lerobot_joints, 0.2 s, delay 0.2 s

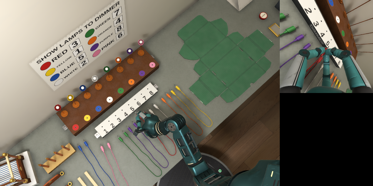R joints 38 1 107 40 -91 37, 486 -190 849, 71 -30 -64, -5 -92 38, 4, tips 0 -13 152, 4 2 148, -11 6 152. Torso joints 680. Base. Camera 352 89 2211, 13 -27 -96, -91 -41 0
{"j1.pos": 37.8, "j2.pos": 1.4, "j3.pos": 106.9, "j4.pos": 39.6, "j5.pos": -90.8, "j6.pos": 36.7, "grip.pos": 3, "thumb_x.pos": 0.0, "thumb_y.pos": -13.3, "thumb_z.pos": 151.8, "index_x.pos": 4.3, "index_y.pos": 2.5, "index_z.pos": 148.0, "middle_x.pos": -11.1, "middle_y.pos": 6.4, "middle_z.pos": 151.8, "t1.pos": 680.4, "forward.pos": 0.0, "left.pos": 0.0, "turn_left.pos": 0.0}

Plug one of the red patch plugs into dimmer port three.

{"j1.pos": 34.7, "j2.pos": 6.2, "j3.pos": 98.4, "j4.pos": 38.3, "j5.pos": -85.1, "j6.pos": 37.6, "grip.pos": 0, "thumb_x.pos": 0.0, "thumb_y.pos": -7.8, "thumb_z.pos": 149.3, "index_x.pos": 3.6, "index_y.pos": 2.1, "index_z.pos": 147.4, "middle_x.pos": -3.7, "middle_y.pos": 2.3, "middle_z.pos": 147.9, "t1.pos": 680.4, "forward.pos": 0.0, "left.pos": 0.0, "turn_left.pos": 0.0}
